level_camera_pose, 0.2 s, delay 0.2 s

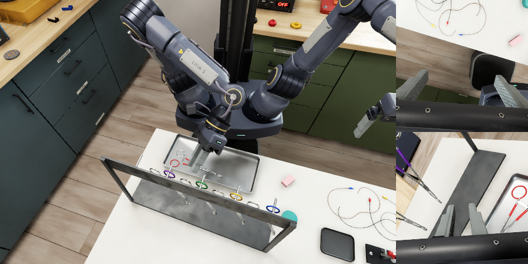R -30 622 324, -49 66 -57, -29 50 82, 22. L 452 512 348, 0 100 0, -99 0 12, 110. Camera 730, -2 82 58, 100 3 0
R493655331451566443471550582022 L613628337500600500401500512110

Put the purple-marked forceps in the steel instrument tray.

R490653326450547427447550568022
